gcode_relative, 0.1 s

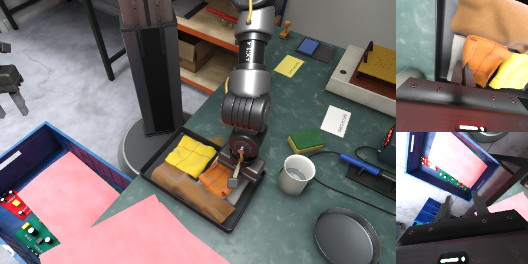R 334 -383 209, 11 0 -99, 4 100 0, 45. L 556 165 42, -1 -1 -100, -73 -69 2, 5. Base. Camera 898 -17 741, -60 13 -79, 21 98 0

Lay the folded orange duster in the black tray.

T2 G91 G1 X0.6 Y0.4 Z-1.3 A0.2 B-0.2 C0.0 S3.0
